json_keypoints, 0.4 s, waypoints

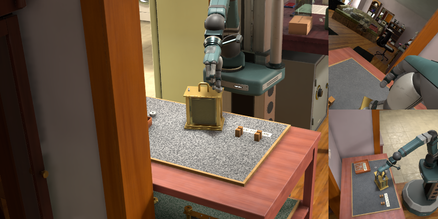R 612 292 184, 20 25 -95, 93 24 26, 19, tips 15 23 124, 15 71 125, 6 43 74. Base. Camera 2008 1218 897, -69 -58 -43, -62 78 -5
{"arm": {"points": [588.7, 261.6, 297.2, 594.4, 287.4, 178.5, 630.6, 296.7, 188.6], "thumb": [15.3, 23.2, 124.2], "index": [14.9, 70.9, 125.2], "middle": [6.1, 43.0, 74.2]}, "base": [0.0, 0.0, 0.000]}

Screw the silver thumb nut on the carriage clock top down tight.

{"arm": {"points": [567.4, 287.3, 296.2, 588.5, 281.8, 176.9, 616.5, 301.8, 186.2], "thumb": [15.4, 24.9, 124.2], "index": [15.7, 69.6, 125.1], "middle": [6.0, 43.2, 74.6]}}
